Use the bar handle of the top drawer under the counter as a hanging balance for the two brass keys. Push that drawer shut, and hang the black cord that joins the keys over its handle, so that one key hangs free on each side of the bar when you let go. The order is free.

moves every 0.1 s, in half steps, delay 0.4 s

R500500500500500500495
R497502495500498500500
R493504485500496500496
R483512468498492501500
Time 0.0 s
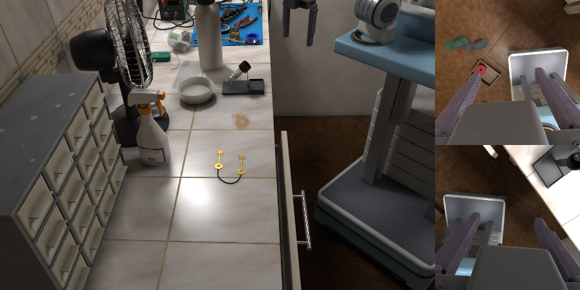C540 R554637524500600500434500575080e616543550 L641629422500600500434500575080e679543481

R474518450498486501495
R461528430497480502500
R452534410497474502496
R446538397495472503500
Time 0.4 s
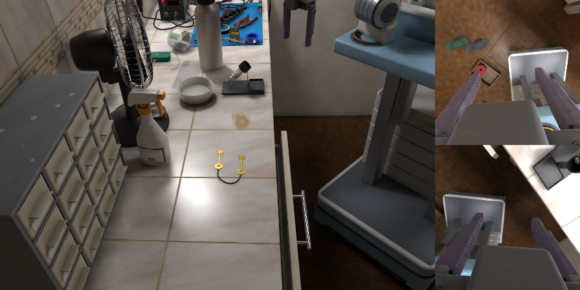C540 R553638523500600500433500574071e615543549 L641629422500600500434500575080e679543481

R443540392494470501496
R443540392492470503500
R443542392495468503495
R442542390493470504500
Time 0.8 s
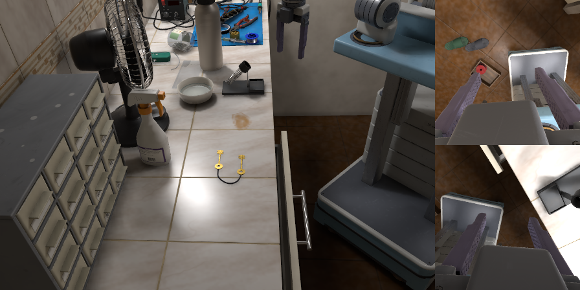C540 R546643510499600498424500565062e605544544 L641629422500600500434500575080e679543481

R442540390493470504496
R440540391492470503500
R441540393495468503500
R441542393495470503500
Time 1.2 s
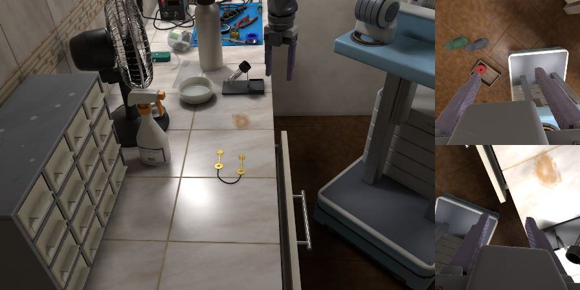C540 R535650490499600495413501549053e591550532 L641629422500600500434500575080e679543481

R445542395495472503500
R446544402495474503500
R450546408495478503497
R454548418495482503500
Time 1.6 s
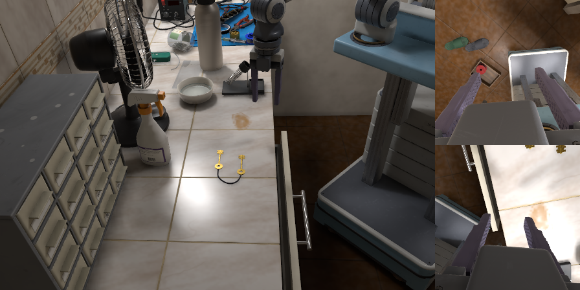C540 R525657471499600492405501532049e578560519 L641629422500600500434500575080e679543481

R459550426497486502500
R466546437497490502500
R471542445498492501500
R478532457498494501500
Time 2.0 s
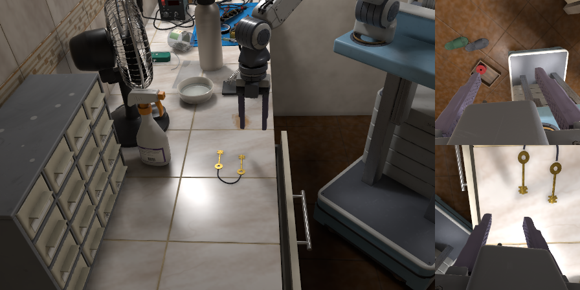C540 R516665453499599489401501517046e569575507 L641629422500600500434500575080e679543481

R485524472498496501500
R491512485
hold
hold
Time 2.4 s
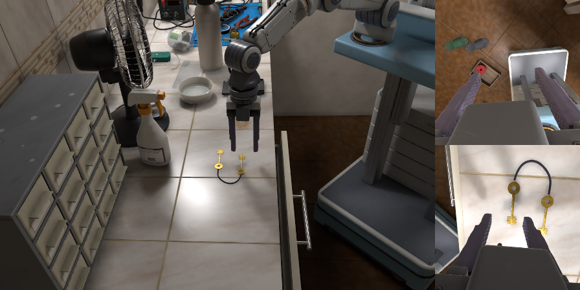C540 R510673442499599488401500510046e563592499 L641629422500600500434500575080e679543481

hold
R500502500500500500486
R500506500
R499510498500498500500
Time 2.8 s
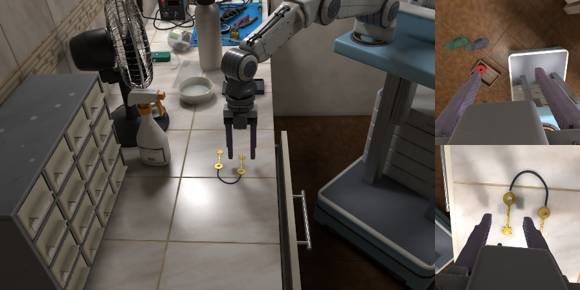C540 R508676439499599488400500509046e561599497 L641629422500600500434500575080e679543481

R499512498
R497514499
R497514499
R496512498497500499500
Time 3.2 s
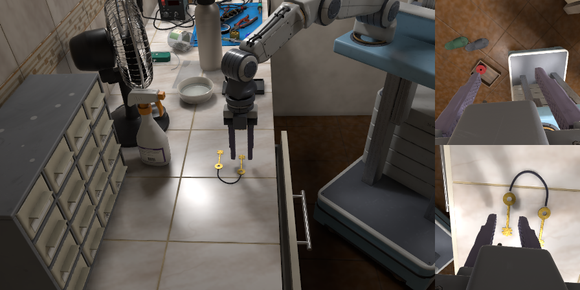C540 R508677439499599488400500509032e561600497 L641629422500600500434500575080e679543481

R499512498
R500512500
R500514500
R500512500
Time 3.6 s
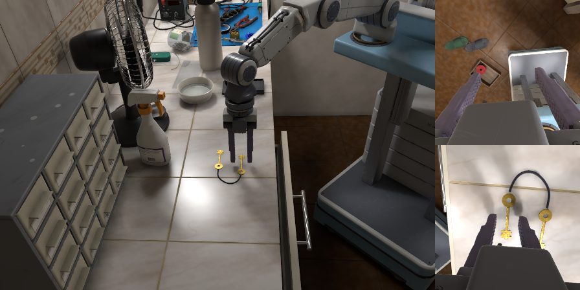C540 R508679439499599488400500508032e561602497 L641629422500600500434500575080e679543481

R500512500
R500510500
R500500500
hold
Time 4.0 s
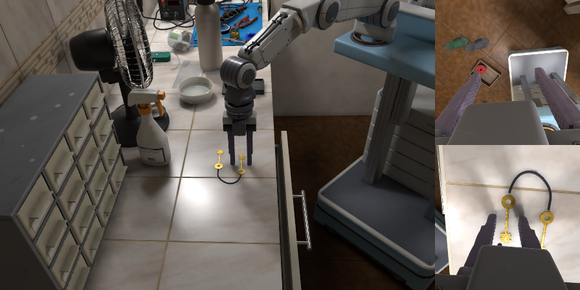C540 R507681439499599486400500508032e560602497 L641629422500600500434500575080e679543481

hold
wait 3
R500500500500500500468
hold
hold
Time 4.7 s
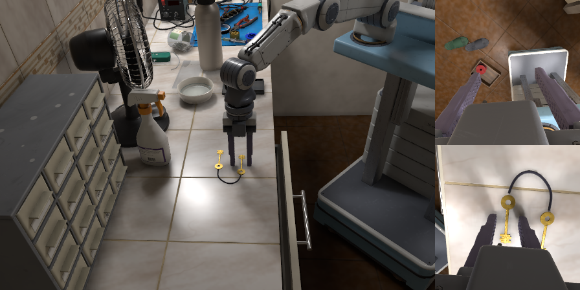C540 R507681439499599486400500508032e560603497 L641629422500600500434500575080e679543481

hold
hold
hold
R502496499
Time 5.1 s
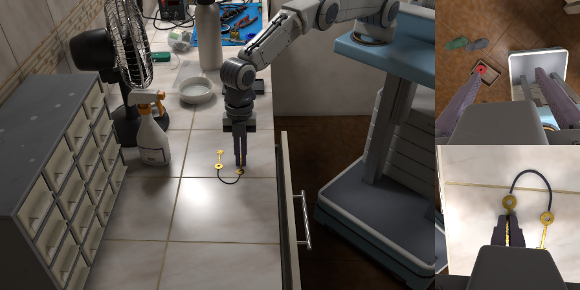C540 R507681439499599486400500508003e560603497 L641629422500600500434500575080e679543481

R502490499500502500500
R503480501498506501500
R504470502498510501500
R504454502497516502500
R505440504495522503500
R506424506493528504500
R506412506493534504500
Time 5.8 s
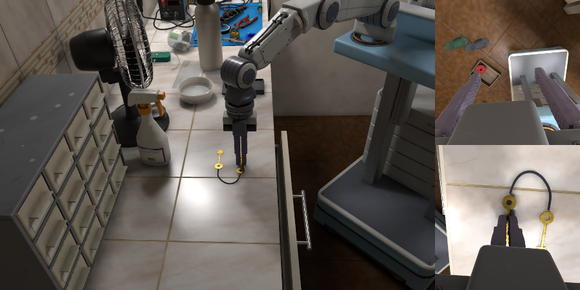C540 R508680439499599486400500509003e560602497 L641629422500600500434500575080e679543481

R504402507493538504500
R505396509491542505500
R505394509491542505500
R509396506491542505500
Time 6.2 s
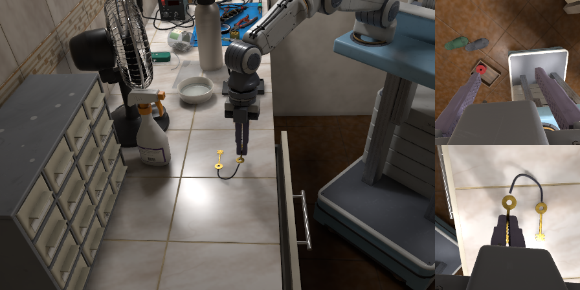C540 R508668440494598483403499524003e565588500 L641629422500600500434500575080e679543481

R520406502493540504500
R533416496493538504500
R550432490495534503500
R566448485498530501500
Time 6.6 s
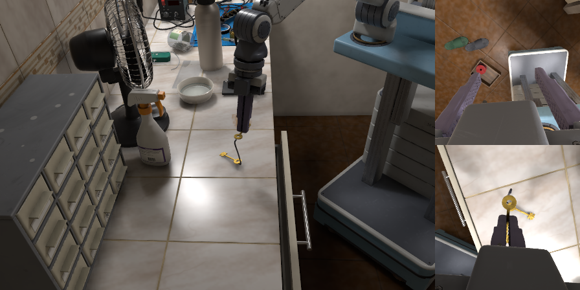C540 R509652441487597481411497545003e569579504 L641629422500600500434500575080e679543481

R585464478502526499500
R601478473503524498500
R613492470505522497500
R617502468505520497500
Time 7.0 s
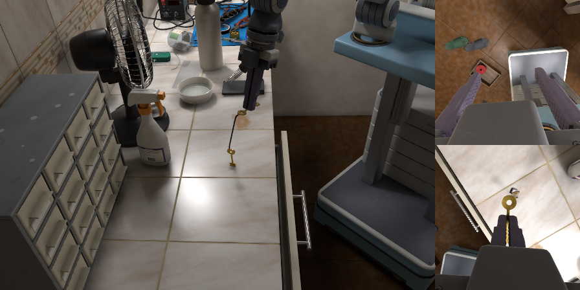C540 R514637440480596480424498565003e577570507 L641629422500600500434500575080e679543481

R609514468507518496500
R599528470507518496500
R580542474507518496500
R564554477504516495500
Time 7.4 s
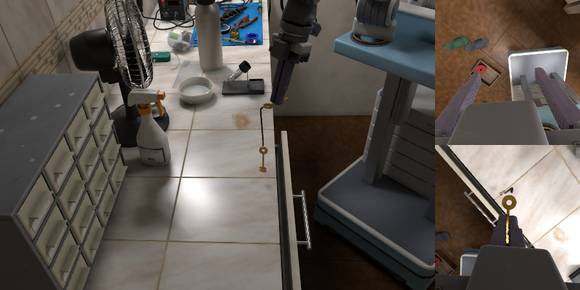C540 R531632436478596485435497576003e587564506 L641629422500600500434500575080e679543481

R543560483504516495500
R528562485505514497500
R517560489503512498500
R507550493502508499500
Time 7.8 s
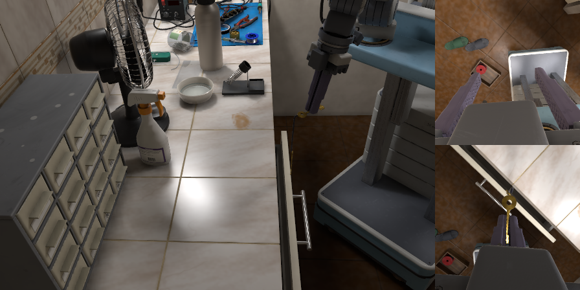C540 R549636430479597491445495583003e594564501 L641629422500600500434500575080e679543481

R502536496502506499500
R501524497
R501512497
hold
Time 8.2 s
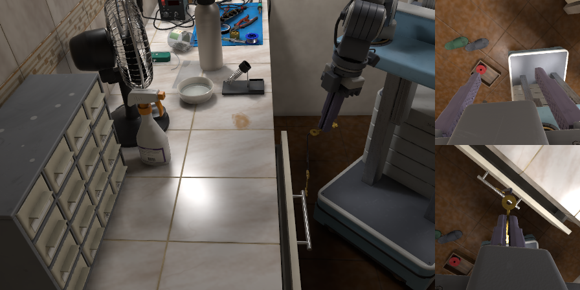C540 R556647427480598496452494588003e595568496 L641629422500600500434500575080e679543481

hold
R500500500
hold
hold
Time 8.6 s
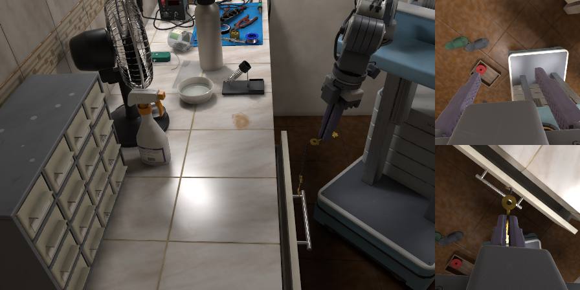C540 R556652427480598498455493589003e595570494 L641629422500600500434500575080e679543481

hold
hold
hold
hold
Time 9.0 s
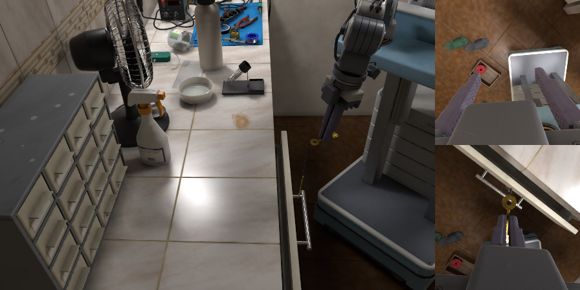C540 R556652427480598497455493589003e595571494 L641629422500600500434500575080e679543481

hold
hold
hold
hold
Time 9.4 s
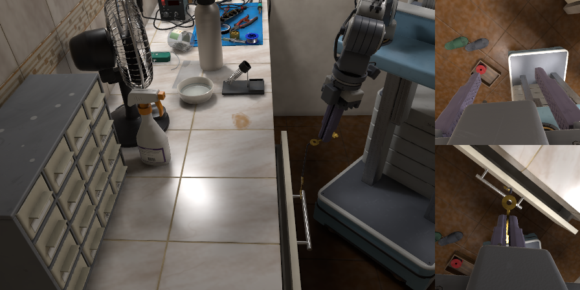C540 R556652427480598497455493589003e595571494 L641629422500600500434500575080e679543481

hold
hold
hold
hold
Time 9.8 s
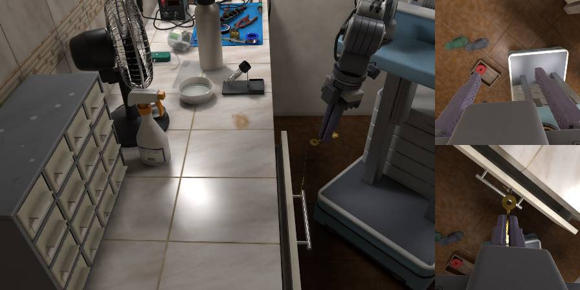C540 R556652427480598497455493589003e595571494 L641629422500600500434500575080e679543481

hold
hold
hold
hold
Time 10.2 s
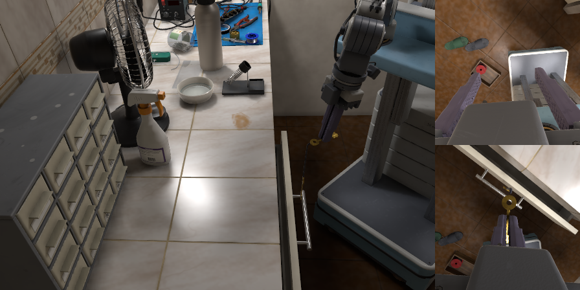C540 R556652427480598497455493589003e595571494 L641629422500600500434500575080e679543481

hold
hold
R500506500
R500514500
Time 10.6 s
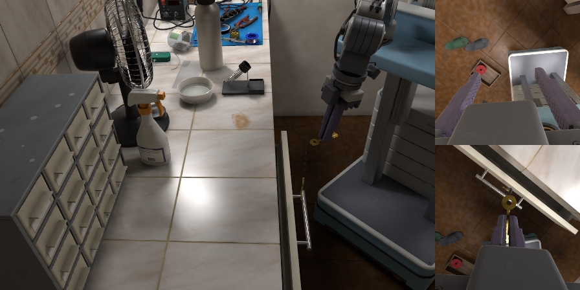C540 R556652427480598497455493589003e595571494 L641629422500600500434500575080e679543481

R498528501498502501500
R496540500499502503500
R494552501
R493560500498500504500
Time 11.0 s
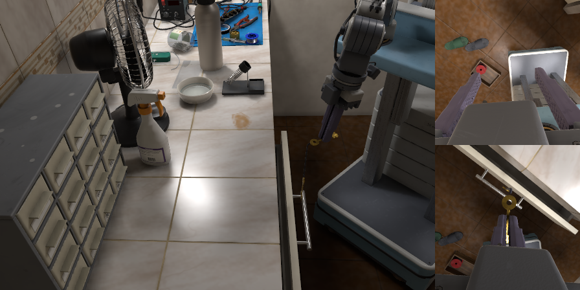C540 R556653427480598497455493589003e595571494 L641629422500600500434500575080e679543481

R493562500499500506500
R493564500497502507500
R494566499497502507500
R497568499497502507500
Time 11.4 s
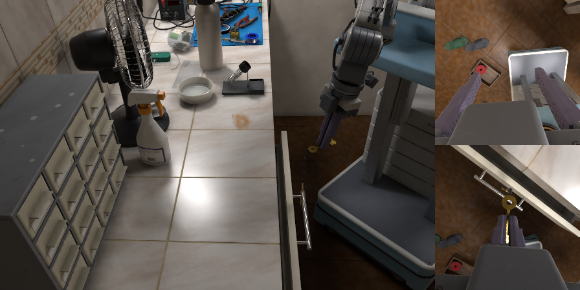C540 R555661427479598498455493589003e594573492 L641629422500600500434500575080e679543481

R500570500498502508500
R500572500496502509500
R502572499496502509500
R502574499496504509500
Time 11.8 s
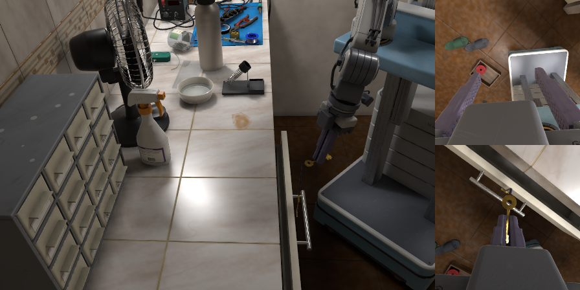C540 R554671427476597496456493590003e594576490 L641629422500600500434500575080e679543481

R510572496496504512500
R518574498496504517500
R530574495494506520500
R539574495493506523500
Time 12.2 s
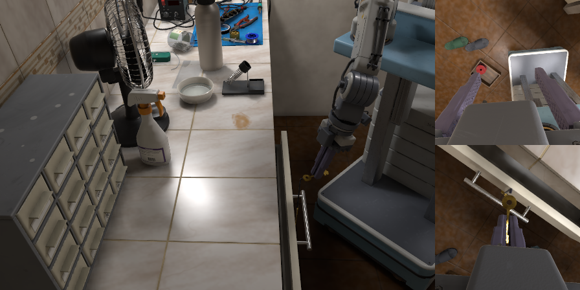C540 R554684427471596495458492590003e594581486 L641629422500600500434500575080e679543481

R544576492492508526500
R545578493492508529500
R542582493490508530500
R535582492489508532500
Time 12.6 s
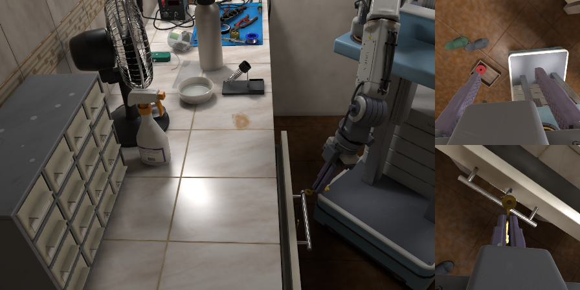C540 R557697426462592494461490592003e596588481 L641629422500600500434500575080e679543481

R524580492489510532500
R510576494489510532500
R494570494488510531500
R482564497490508530500
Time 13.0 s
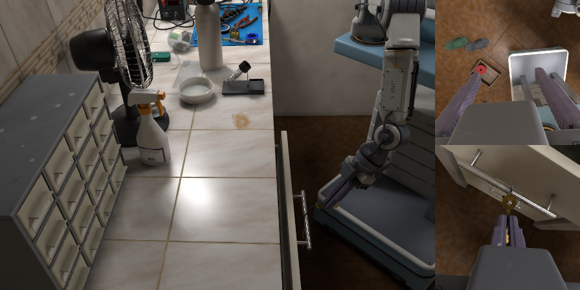C540 R565711425447584492468488594003e605599474 L641629422500600500434500575080e679543481

R475554497491506527500
R474544500493506523500
R480532498494504518500
R487520498497502511500
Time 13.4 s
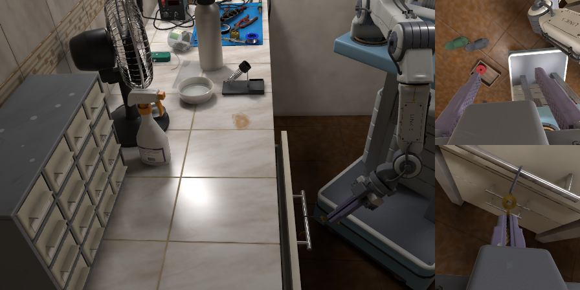C540 R567725424431572491476488596003e613618469 L641629422500600500434500575080e679543481

R493510500
hold
hold
hold
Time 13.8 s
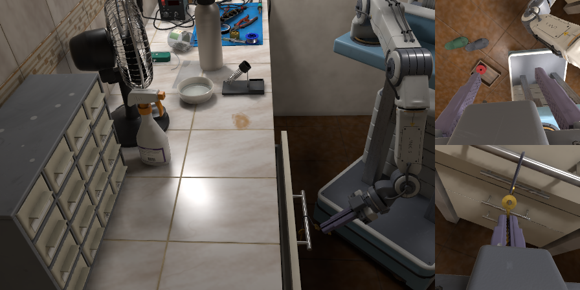C540 R563734423421560492482490598003e615634469 L641629422500600500434500575080e679543481

hold
hold
hold
hold
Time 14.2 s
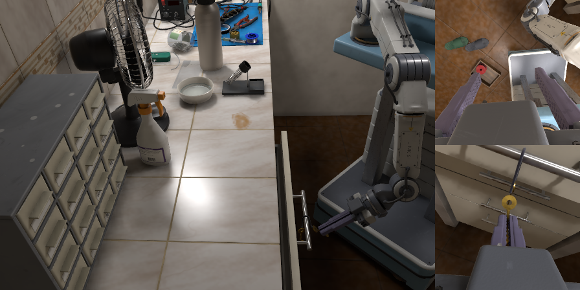C540 R562735423419559491482490598003e615636469 L641629422500600500434500575080e679543481

hold
R500500500498500501529
hold
hold
